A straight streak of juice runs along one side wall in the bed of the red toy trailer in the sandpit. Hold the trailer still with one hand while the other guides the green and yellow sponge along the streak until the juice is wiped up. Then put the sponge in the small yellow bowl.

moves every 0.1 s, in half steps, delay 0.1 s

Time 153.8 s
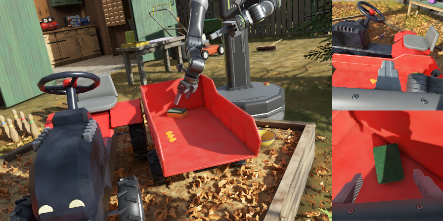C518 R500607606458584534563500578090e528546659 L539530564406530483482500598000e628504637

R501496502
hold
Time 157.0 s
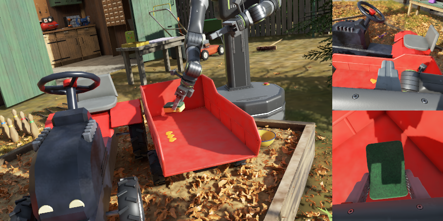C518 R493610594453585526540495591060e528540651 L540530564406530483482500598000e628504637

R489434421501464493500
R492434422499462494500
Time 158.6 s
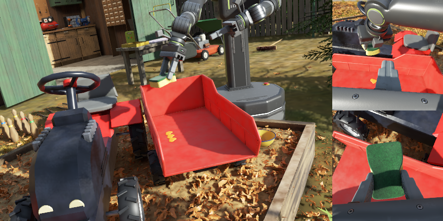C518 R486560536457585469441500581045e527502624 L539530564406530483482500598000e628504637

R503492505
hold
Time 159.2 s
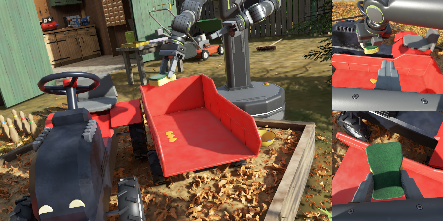C518 R486559535457585468440500580045e527500623 L539530564406530483482500598000e628504637

R503510507e504502494 L503510507e500506496
R503520507e503516496 L505520506e500516496
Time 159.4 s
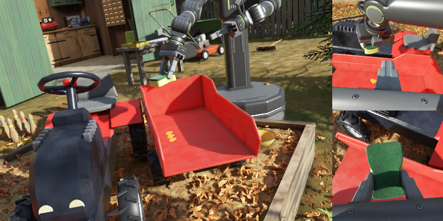C518 R486560535457585469440500580045e528500623 L539530564406530483482500598000e628504637

R503528507e503526496 L505530506e500526496
R503536507e504526494 L505538506e500528496
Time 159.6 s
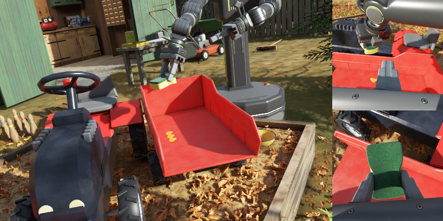C518 R486563535457585468440500580045e528502623 L540534564406530483482500598000e628507637

R503544507e510514489 L503546507e499522494
R503538507e507518492 L503540505e499524494
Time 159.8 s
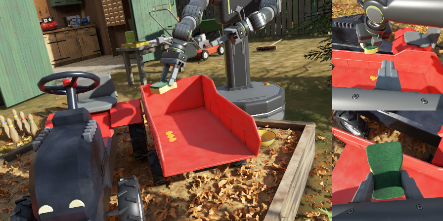C518 R486568535457585468440500580045e528506622 L540539564406530483482500598000e628511637

R503536507e503530496 L505536506e500530496
R502534508e500538500 L505536506e501534497
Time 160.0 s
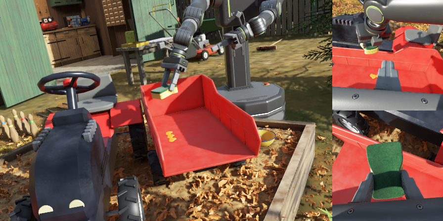C518 R486573535457585468440500580045e529508621 L539544564406530483482500598000e628514636

R502534508e500540500 L503536507e501536497
R502536508e500542500 L503536507e499538498
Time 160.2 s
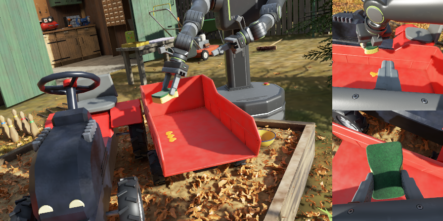C518 R486577535457585468440500580045e529512621 L540548564406530483482500598000e628518636

R502538510e500544500 L503538507e501538497
R503534507e498546501 L505536506e501538497
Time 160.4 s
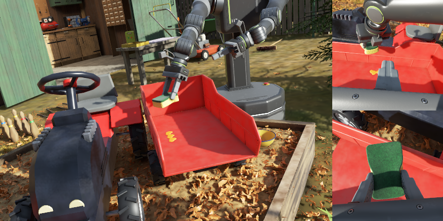C518 R486582535457585468440500580045e529516621 L539553564406530483482500598000e628523636

R503534507e500544500 L505536506e501538497
R502538510e500540500 L505538506e501536497
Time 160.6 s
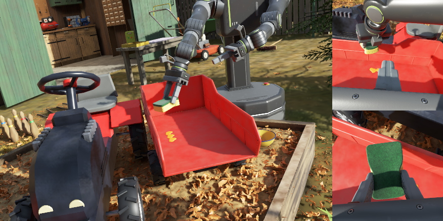C518 R486586535457585468440500580045e529521621 L539557564406530483482500598000e628527636

R502536508e502538499 L503536507e499534498
R503536507e502538499 L503536507e499534498
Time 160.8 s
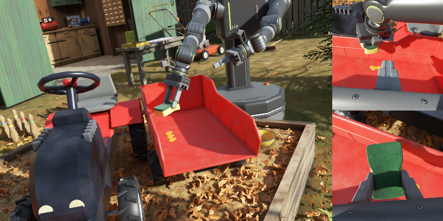C518 R486591535457585468440500580045e529526621 L540562564406530483482500598000e628532636

R503534507e500540500 L503534507e499536498
R503534507e500540500 L505536506e501534497
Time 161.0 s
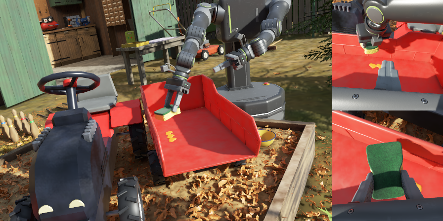C518 R486596535457585468440500580045e529530621 L539566564406530483482500598000e628536636

R503532507e500542500 L503534507e501536497
R503532507e500542500 L503532505e501536497
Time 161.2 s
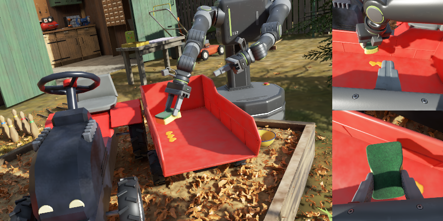C518 R486600535457585468440500580045e529534621 L540571564406530483482500598000e628541636

R503534507e500540500 L503536507e499536498
R502534508e500538500 L505534506e501534497
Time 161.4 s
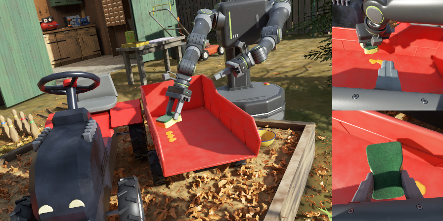C518 R486604535457585468440500580045e529539621 L539575564406530483482500598000e628545636

R502532508e500536500 L504532505e501532497
R503532507e500538500 L504532505e501534497
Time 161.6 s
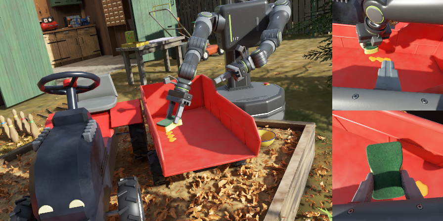C518 R486608535457585468440500580045e529543622 L540579564406530483482500598000e628549636

R503532505e500538500 L503534505e501536497
R503530505e497550504 L503532505e502542499
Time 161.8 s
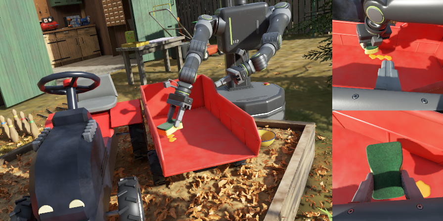C518 R486612535457585468440500580045e529547621 L540583564406530483482500598000e628553636

R502522508e493558508 L503524505e503544501
R502514508e494538505 L503514507e503528501
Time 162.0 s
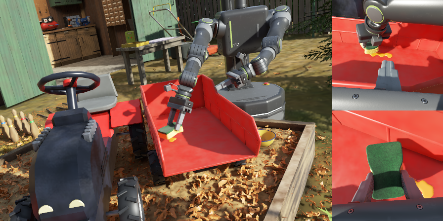C518 R486616535457585469440500580045e529553622 L540587564406530483482500598000e628558636

Re500510500 Le501510497
hold
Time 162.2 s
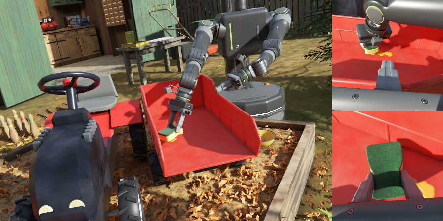C518 R486618535457585469440500580045e528558623 L540588564406530483482500598000e628562637

hold
R503498505
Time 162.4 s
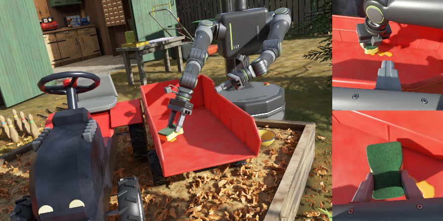C518 R486617535457585469440500580045e528558623 L540588564406530483482500598000e628563637

hold
hold
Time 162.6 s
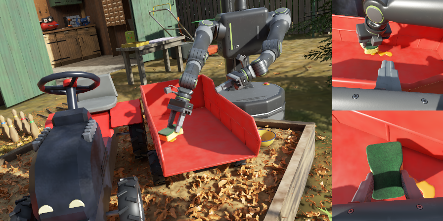C518 R486618535457585469440500580045e528557623 L540588564406530483482500598000e628563637

L503506507
L503516512
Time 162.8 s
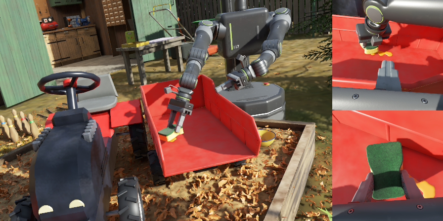C518 R486618535457585468440500580045e528557622 L540588564406530483482500598000e628563637

L502522514
L502522514
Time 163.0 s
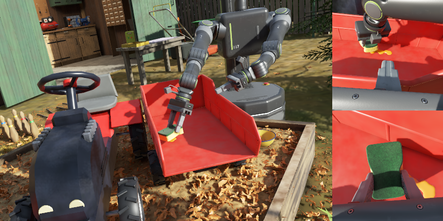C518 R486618535457585468440500580045e528557622 L540591565406530483482500598000e628564637

L503518512
L502512508
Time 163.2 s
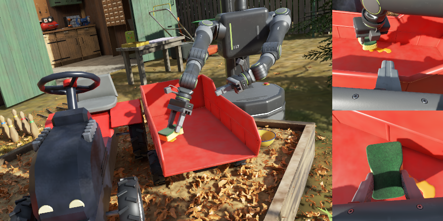C518 R486618535457585468440500580045e528557622 L540594566406530483482500598000e628566638

L503508507
L503508507
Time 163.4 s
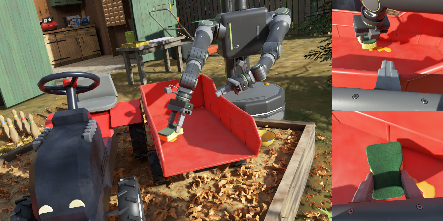C518 R486617535457585468440500580045e528557622 L540594566406530483482500598000e628566638

L503510507
hold
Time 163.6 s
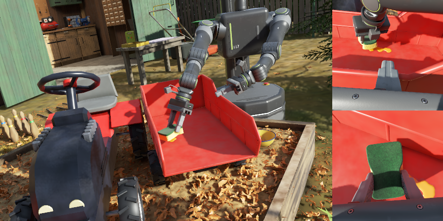C518 R486617535457585468440500580045e528557622 L540594566406529482482500598000e628566638

R503498505
hold
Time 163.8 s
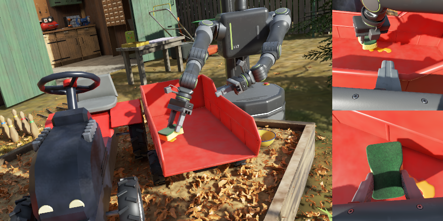C518 R486617535457585468440500580045e528557622 L540594566406529482482500598000e628566638

hold
R503514505500494500500
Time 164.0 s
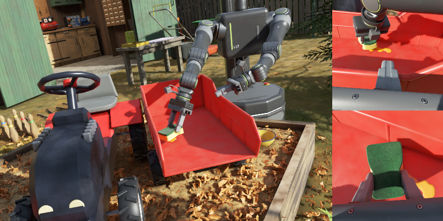C518 R486617535457585468440500580045e528558623 L540594566406529482482500598000e628566638

R503532507498488501500
R502536508496488502500
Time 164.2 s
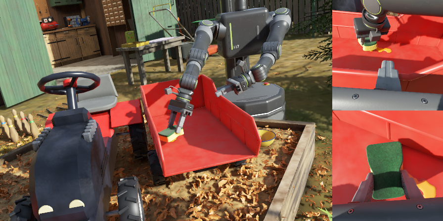C518 R486620535458585467438500578045e528558623 L540594566406529482482500598000e628566638

R502530508496492502500
R501516511500502500500
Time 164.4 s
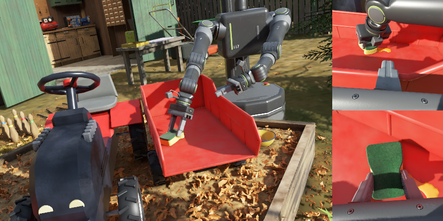C518 R486624536459584464435500576045e526564625 L540594566406529482482500598000e628566638

R499508521503514496500
R498504529505526496500
